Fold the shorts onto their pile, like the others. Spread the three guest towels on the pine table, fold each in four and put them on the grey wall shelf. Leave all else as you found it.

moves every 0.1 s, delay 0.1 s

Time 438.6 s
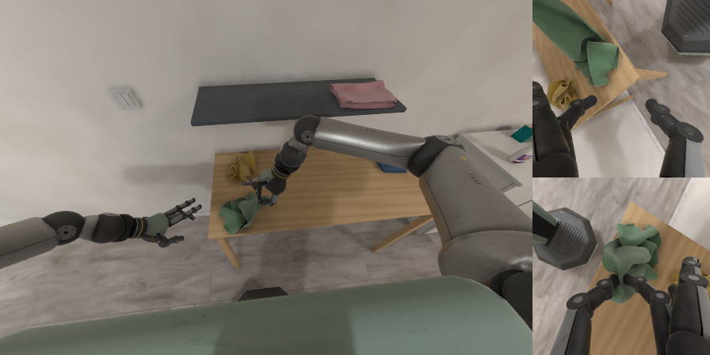C553 R498640333460591489440483578001t500490646i523588641m500509648r477578645e597571317 L428658311550580533452558433069t500544645i523397629m500458646r477397629e359557234 E494552

R501463503491501509500
R501464503490502509500
R502463504490502509500
R502463503491501509500
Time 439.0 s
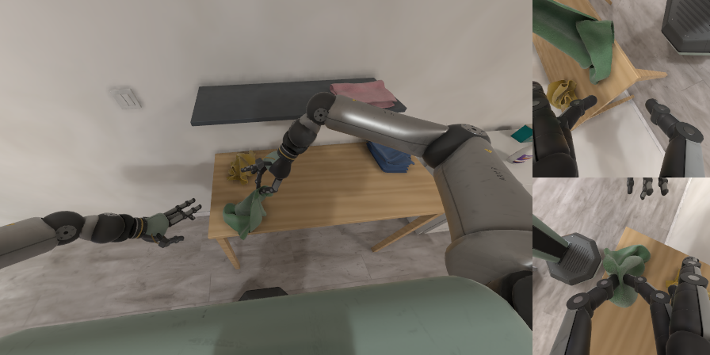C553 R498626334450584479443486581001t500490646i523588641m500509648r477578645e601564317 L428658311550580533452558433069t500544645i523397629m500458646r477397629e359557233 E494552

R502463502491501509500
R501464501491501509500
R501464501491501509500
R502464501491501509500
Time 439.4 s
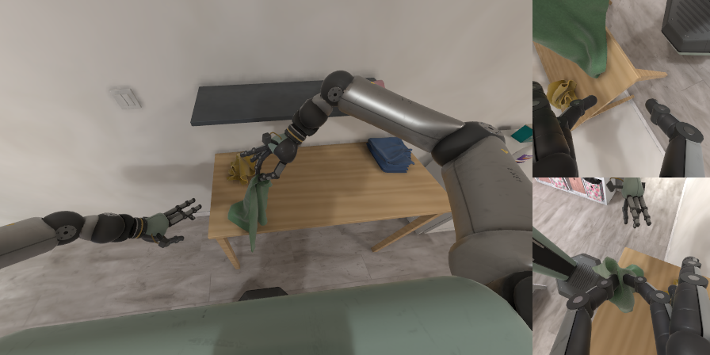C553 R498607335438572468446491584001t500490646i523588641m500509648r477578645e604562316 L428658311550580533452558433069t500544645i523397629m500458646r477397629e359557233 E494552

R502463500491501509500e504493499
R502463499492500508500
R502463499493499508500
R502464500493499509500
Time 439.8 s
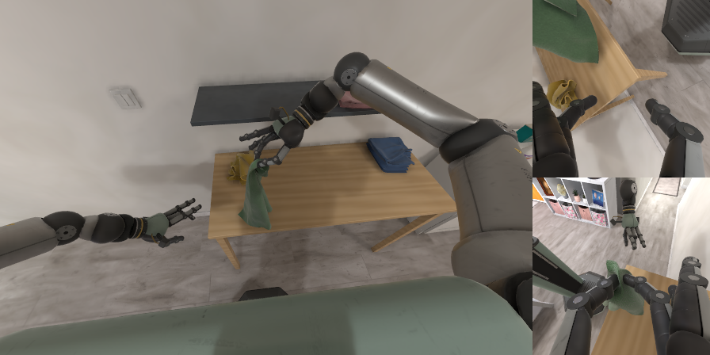C553 R498591336429558460448496585001t500490646i523588641m500509648r477578645e606559315 L428658311550580533452558433069t500544645i523397629m500458646r477397629e358557233 E494552

R502464500493499509500
R502464499493499509500
R502464499493499509500
R503468499493499508500
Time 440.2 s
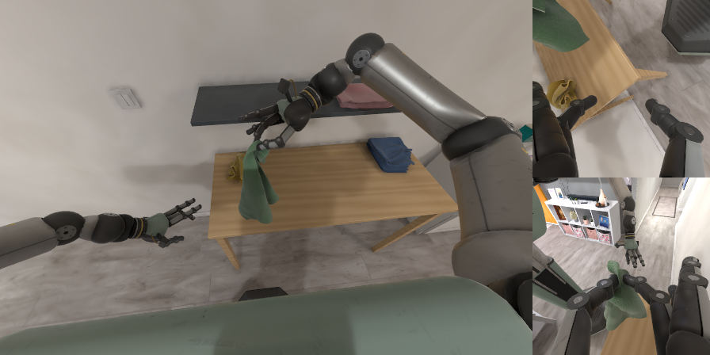C553 R498575336423544454447498585001t500490646i523588641m500509648r477578645e606558315 L428658311550580533452558433069t500544645i523397629m500458646r477397629e359557233 E494552

R503473499494500506500
R502481499496500505500
R501487498497500504500
R501493498
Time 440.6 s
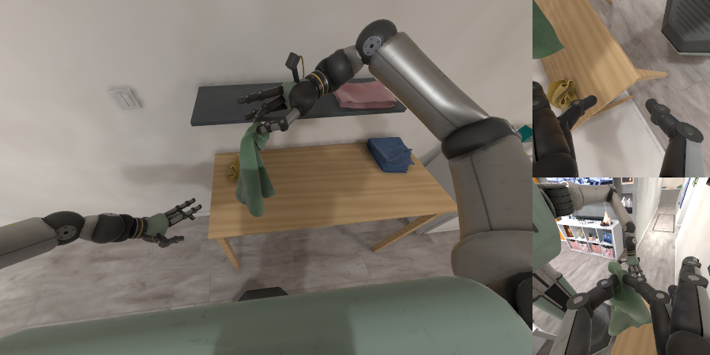C553 R499563336420533450447500585001t500490646i523588641m500509648r477578645e606558315 L428658311550580533452558433069t500544645i523397629m500458646r477397629e359557233 E494552

hold
hold
hold
hold
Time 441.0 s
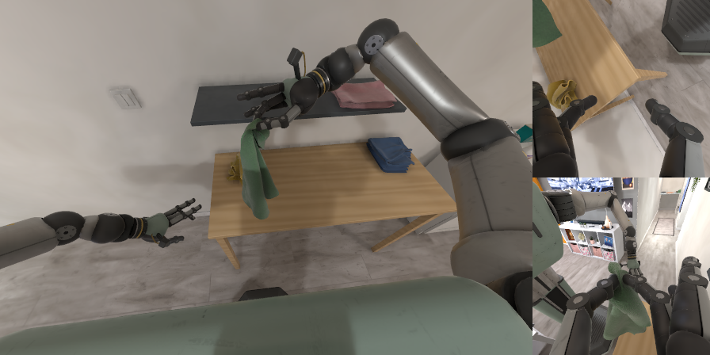C553 R499561336419531449447500585001t500490646i523588641m500509648r477578645e606559315 L428658311550580533452558433069t500544645i523397629m500458646r477397629e358557233 E494552

hold
hold
hold
hold
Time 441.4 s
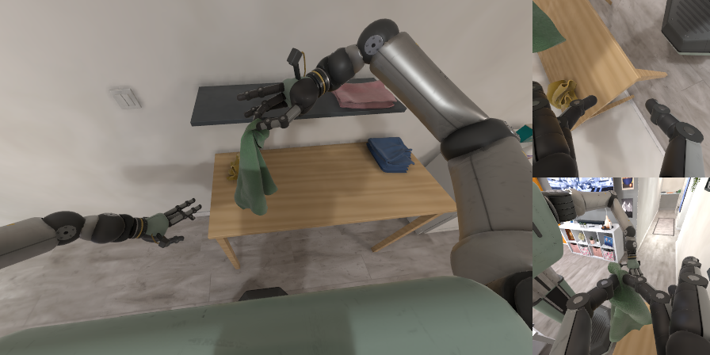C553 R499561336419531449447500585001t500490646i523588641m500509648r477578645e606559315 L428658311550580533452558433069t500544645i523397629m500458646r477397629e359557233 E494552

hold
hold
hold
hold
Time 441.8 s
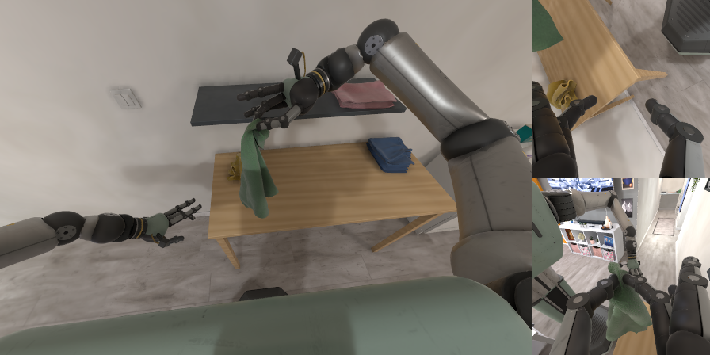C553 R499561336419531449447500585001t500490646i523588641m500509648r477578645e606559315 L428658311550580533452558433069t500544645i523397629m500458646r477397629e359557233 E494552

hold
hold
hold
hold
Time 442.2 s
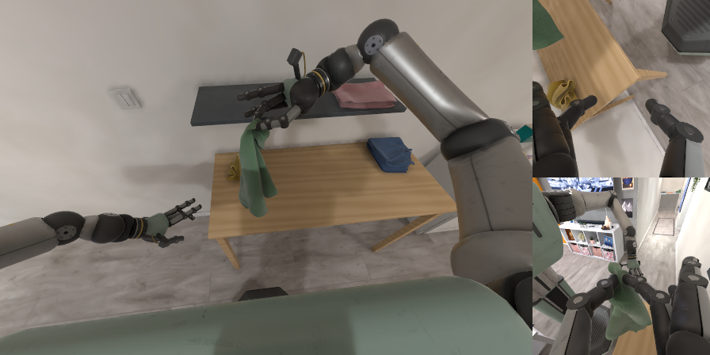C553 R499561336419531449447500585001t500490646i523588641m500509648r477578645e606559315 L428658311550580533452558433069t500544645i523397629m500458646r477397629e359557233 E494552

hold
hold
hold
hold
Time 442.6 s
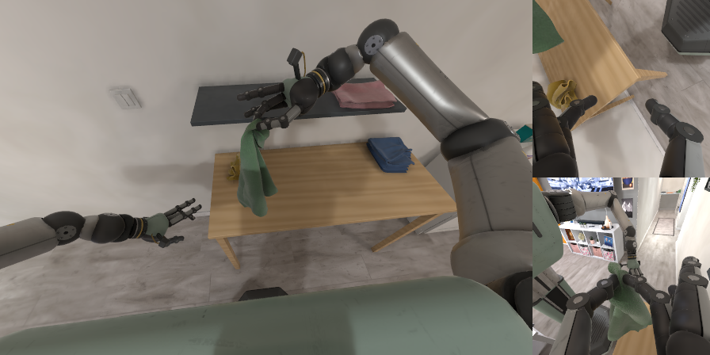C553 R499561336419531449447500585001t500490646i523588641m500509648r477578645e606559315 L428658311550580533452558433069t500544645i523397629m500458646r477397629e359557233 E494552

hold
hold
hold
hold
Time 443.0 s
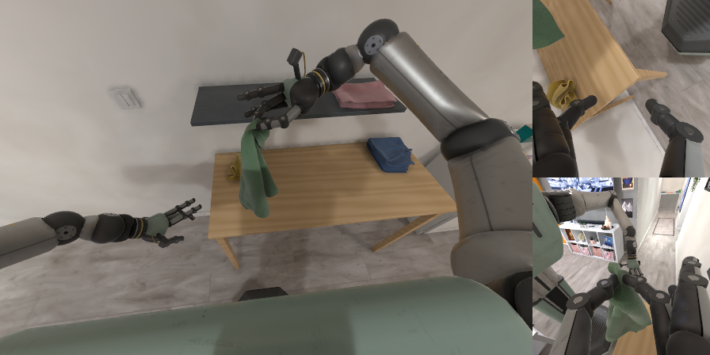C553 R499561336419531449447500585001t500490646i523588641m500509648r477578645e606559315 L428658311550580533452558433069t500544645i523397629m500458646r477397629e359557233 E494552

hold
hold
hold
hold
